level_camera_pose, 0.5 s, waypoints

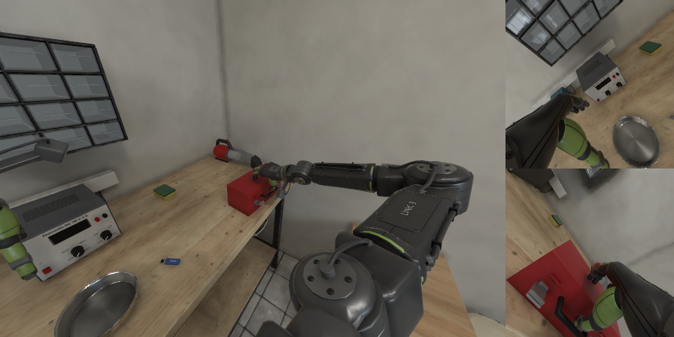R 46 395 623, -16 84 51, -79 -42 45, 70, tips 15 5 125, 23 91 125, 6 89 125, -10 40 66, -22 39 60. L -383 249 183, 0 100 0, 84 0 -54, 96, tips 15 12 123, 21 -106 124, 4 -106 125, -13 -107 122, -28 -104 102. Camera 501, 0 46 89, 100 0 0
R511599406484584551421458545070t500500500i500500500m500500500r500500500l500500500 L404562296500600500584500446096t500500500i500500500m500500500r500500500l500500500

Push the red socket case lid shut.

R511599406485585551421459545070t500500499i501498501
